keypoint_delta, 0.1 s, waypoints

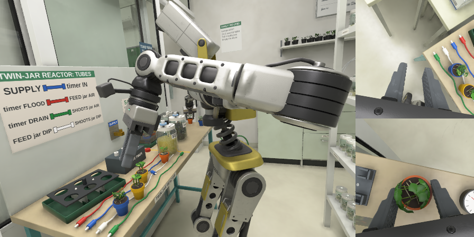R 71 359 1640, -2 88 47, 100 0 5, 48. L -131 162 392, -39 91 -16, -39 0 92, 25. Base. Camera 408, -2 21 98, 99 10 0

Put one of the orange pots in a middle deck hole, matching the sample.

R500498500504500500495500500 L501500499 B500500500
